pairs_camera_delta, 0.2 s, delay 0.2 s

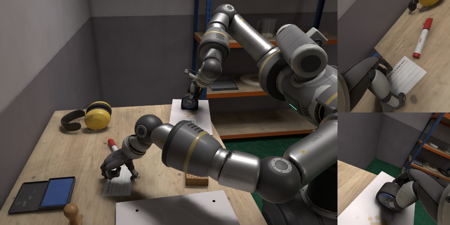R 85 -58 1142, -33 83 44, 3 -46 89, 26, tips 13 19 104, 18 58 105, 3 58 105, -10 57 102, -23 56 92. L -141 187 785, 2 89 46, 99 4 -11, 42, tips 13 -3 99, 13 -78 99, 5 -36 60, -9 -33 53, -18 -33 48. Camera 1430, 0 -89 -45

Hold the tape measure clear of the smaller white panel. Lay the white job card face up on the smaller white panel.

R: position x=+0 y=+0 z=+0 rotation rx=-0.1 ry=+0.0 rz=+0.0 grip=-15 thumb thumb_x=-2 thumb_y=+27 thumb_z=-10 index index_x=-1 index_y=-14 index_z=-4 middle middle_x=+1 middle_y=-5 middle_z=-1 ring ring_x=+0 ring_y=-3 ring_z=+0 little little_x=-1 little_y=-2 little_z=+0 | L: position x=+1 y=-22 z=-10 rotation rx=+0.0 ry=-0.1 rz=+0.1 grip=-15 thumb thumb_x=+0 thumb_y=-2 thumb_z=+0 index index_x=+0 index_y=+4 index_z=+0 middle middle_x=+0 middle_y=+0 middle_z=+1 ring ring_x=+0 ring_y=+0 ring_z=+0 little little_x=+0 little_y=+0 little_z=+0
